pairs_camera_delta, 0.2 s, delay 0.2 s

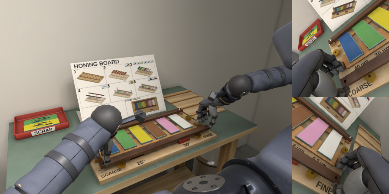R 246 104 855, -1 91 41, -50 -36 79, 34, tips 15 23 124, 21 71 126, 4 72 126, -12 72 122, -28 74 109. L -132 191 657, -1 91 41, 50 36 -79, 33, tips 15 -23 124, 21 -71 125, 4 -71 125, -13 -72 122, -27 -74 109. Base. Camera 496, 1 -91 -41

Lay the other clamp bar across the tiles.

R: position x=+0 y=+9 z=+6 rotation rx=+0.4 ry=-0.3 rz=-0.5 grip=+1 thumb thumb_x=+0 thumb_y=+0 thumb_z=+0 middle middle_x=+0 middle_y=+1 middle_z=+0 ring ring_x=+0 ring_y=+0 ring_z=+0 little little_x=+0 little_y=+0 little_z=+0 | L: position x=+1 y=+9 z=+5 grip=-1 thumb thumb_x=+0 thumb_y=+0 thumb_z=+0 middle middle_x=+0 middle_y=+0 middle_z=+0 ring ring_x=+0 ring_y=+0 ring_z=+0 little little_x=+0 little_y=+0 little_z=+0 | base forward=+0 left=+0 turn_left=+0.0
